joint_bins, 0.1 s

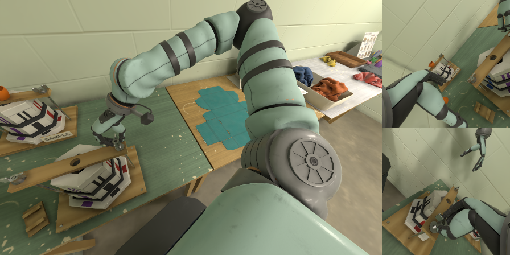R joints 112 65 -97 125 110 -40 16, 400 -46 231, 0 0 -100, 27 96 0, 10, tips 13 27 104, 18 51 105, 3 49 105. L joints 74 101 -44 131 114 -76 59, 421 264 323, 0 0 -100, -94 33 0, 81, tips 13 11 103, 18 -88 105, 3 -90 105. Torso joints 231. Base. Head -42 46. Camera 124 -53 569, 41 -47 -78, -66 -74 10

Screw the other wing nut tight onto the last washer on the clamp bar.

127 128 128 128 127 129 128 0 128 128 128 128 128 128 128 128 128 128 128 128 128 128 128 128 254 128 128 128 128 128 128 128 128 128 128 128 128 128 128 128
